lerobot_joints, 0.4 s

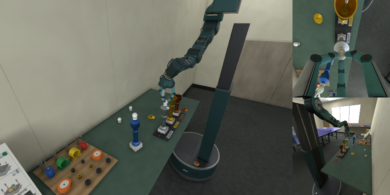R joints -88 57 39 -39 -108 -76, 164 541 275, 0 0 -100, -91 41 0, 20, tips 0 -18 152, 17 10 153, -15 9 152. Torso joints 839. Base. Camera -158 1252 697, 48 -74 -47, -83 -55 1
{"j1.pos": -88.1, "j2.pos": 56.8, "j3.pos": 38.8, "j4.pos": -38.8, "j5.pos": -108.4, "j6.pos": -76.3, "grip.pos": 14, "thumb_x.pos": 0.0, "thumb_y.pos": -17.9, "thumb_z.pos": 152.3, "index_x.pos": 17.3, "index_y.pos": 10.0, "index_z.pos": 152.5, "middle_x.pos": -15.1, "middle_y.pos": 8.7, "middle_z.pos": 151.9, "t1.pos": 838.6, "forward.pos": 0.0, "left.pos": 0.0, "turn_left.pos": 0.0}

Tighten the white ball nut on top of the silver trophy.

{"j1.pos": -87.8, "j2.pos": 42.4, "j3.pos": 68.9, "j4.pos": -35.2, "j5.pos": -91.2, "j6.pos": -123.2, "grip.pos": 15, "thumb_x.pos": 0.0, "thumb_y.pos": -20.0, "thumb_z.pos": 152.1, "index_x.pos": 16.3, "index_y.pos": 9.4, "index_z.pos": 151.6, "middle_x.pos": -16.8, "middle_y.pos": 9.3, "middle_z.pos": 152.7, "t1.pos": 838.7, "forward.pos": -0.3, "left.pos": 0.0, "turn_left.pos": 0.0}
